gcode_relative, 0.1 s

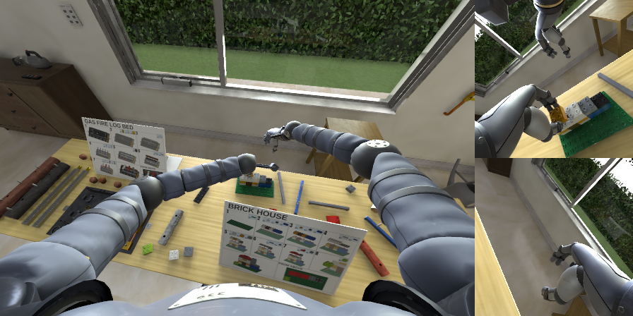R 719 -173 119, 0 1 -100, 94 34 0, 54, tips 15 12 124, 24 81 125, 7 81 125, -10 40 66, -21 39 60. L 564 -57 110, -1 0 -100, -99 13 1, 25, tips 15 -27 124, 24 -67 125, 5 -67 125, -10 -43 56, -22 -42 51. Base. Head 0 52. Camera 126 0 766, 62 0 -78, 0 -100 0

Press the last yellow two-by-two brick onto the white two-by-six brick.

T1 G91 G1 X0.0 Y0.0 Z0.0 A0.0 B0.0 C0.0 S54.1
T2 G91 G1 X1.7 Y0.1 Z-4.7 A0.0 B1.3 C0.3 S10.0
